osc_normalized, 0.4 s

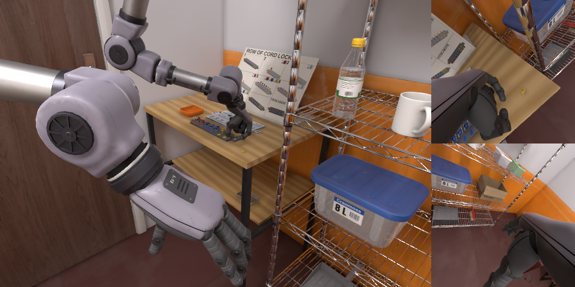R 167 -270 969, 0 0 -100, 100 0 0, 96, tips 15 -12 123, 26 105 124, 5 106 125, -16 106 122, -40 102 103. L 202 346 838, -35 -9 -93, -72 -61 33, 5, tips 15 -32 108, 22 -61 110, 5 -43 74, -11 -40 66, -27 -38 59. Base. Camera 219 -541 1273, -8 89 -45, 100 9 -1

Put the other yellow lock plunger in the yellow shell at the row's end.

[0.000, 0.000, 0.000, 0.000, 0.000, 0.000, -1.00, 0.000, 0.000, 0.000, 0.000, 0.000, 0.000, 0.000, 0.000, 0.000, 0.000, 0.000, 0.000, 0.000, 0.000, 0.000, 0.047, -0.024, -0.014, 0.067, -0.423, 0.607, 0.89, 0.000, 0.000, 0.000, 0.000, 0.000, 0.000, 0.000, 0.000, 0.000, 0.000, 0.000, 0.000, 0.000, 0.000, 0.000, 0.000, 0.000, 0.000]
